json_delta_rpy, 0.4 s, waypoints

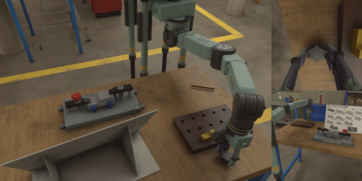R 896 -148 33, 0 0 -100, -99 15 0, 48. Base. Camera 1218 -601 731, -72 26 -65, 36 93 -2

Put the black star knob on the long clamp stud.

{"arm": {"position": {"x": -22.2, "y": -13.6, "z": 41.7}, "rotation": {"roll": 0.0, "pitch": 0.0, "yaw": 8.2}, "grip": 0.31}, "base": {"forward": -0.1, "left": -0.1, "turn_left": 0.0}}
